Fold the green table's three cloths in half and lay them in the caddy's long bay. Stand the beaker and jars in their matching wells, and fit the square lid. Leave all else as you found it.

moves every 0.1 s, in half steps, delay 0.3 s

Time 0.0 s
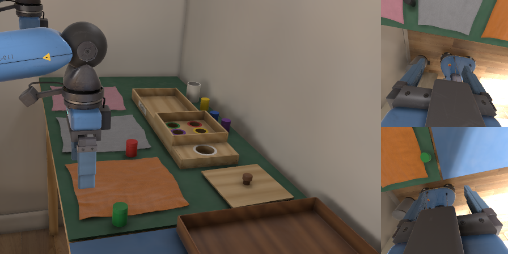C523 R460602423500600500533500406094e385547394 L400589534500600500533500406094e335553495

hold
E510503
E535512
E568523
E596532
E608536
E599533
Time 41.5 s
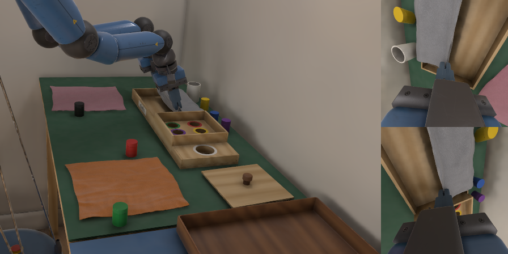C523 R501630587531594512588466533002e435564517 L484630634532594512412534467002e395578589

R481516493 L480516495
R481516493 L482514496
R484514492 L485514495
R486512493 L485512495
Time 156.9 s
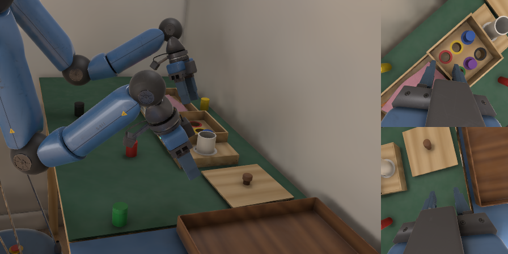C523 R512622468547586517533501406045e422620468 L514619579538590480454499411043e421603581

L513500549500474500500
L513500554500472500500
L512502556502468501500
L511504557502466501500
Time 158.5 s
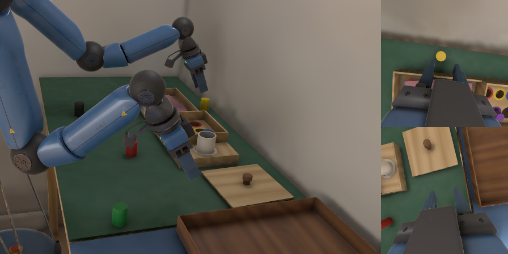C523 R512622468547587517533501406045e422620468 L523622623538592513533499405046e429594593

L502512505
hold
L500502500
hold
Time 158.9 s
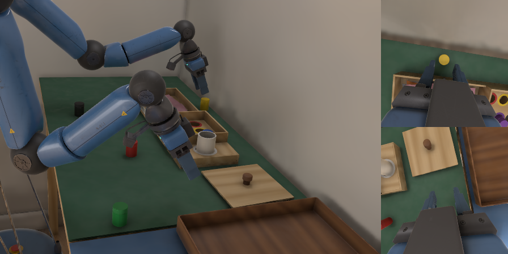C523 R512622468547587517533501406045e422620468 L525625625538592513533500406046e429593594

hold
L504510502
L508520502
L512526504
L512528504
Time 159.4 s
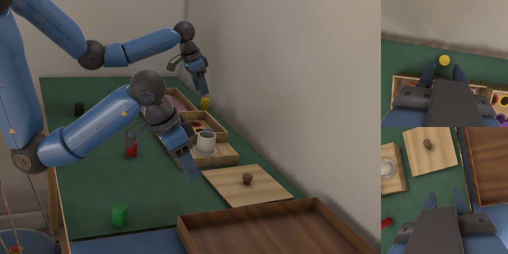C523 R512622468547587517533501406045e422620468 L525625625538592513533500406046e429593594

L510526503
L508522502
L508516502
L506510501
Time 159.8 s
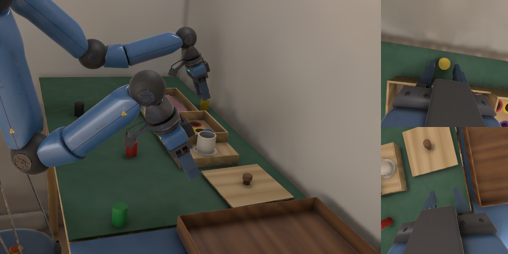C523 R512622468547587517533501406045e422620468 L527631626538592513533500406046e430592594

L504506502
L502506501
L502506501
hold
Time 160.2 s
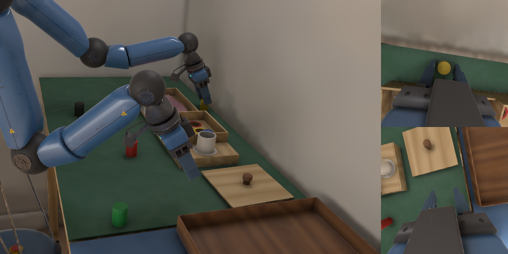C523 R512622468547587517533501406045e422620468 L529635626538592513533500406046e431591594

L500500500
hold
hold
L500500500500500500496
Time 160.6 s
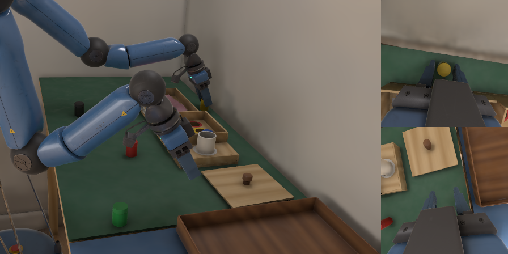C523 R512622468547587517533501406045e422620468 L529636626538592513533500406046e431591595

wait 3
L498498499500500500496
hold
L500500500500500500496
hold
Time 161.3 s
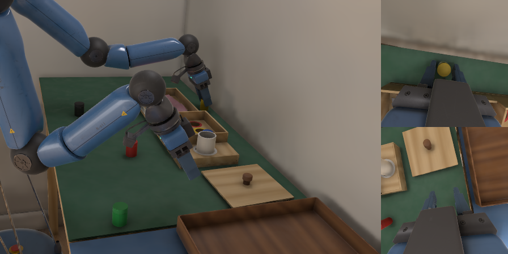C523 R512622468547587517533501406045e422620468 L529636626538592513533500406038e431591594

L500498500500500500496
hold
L500500500500500500496
hold
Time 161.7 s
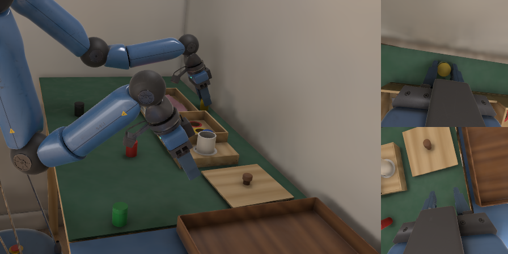C523 R512622468547587517533501406045e422620468 L529636626538592513533500406032e431591594

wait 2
L500490500
L500480500500502500500
L500472500500504500500
L497468501
L500466500500504500500
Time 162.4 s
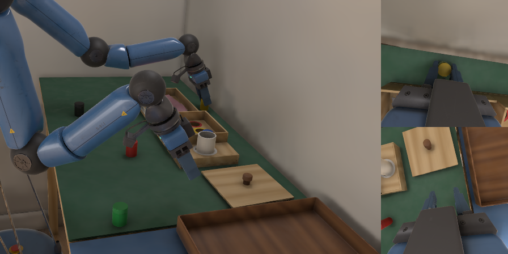C523 R512622468547587517533501406045e422620468 L529636626538592513533500406031e431591595

L500466500500506500500
L499462497500510500500
L498458495500514500500
L499462493500516500500
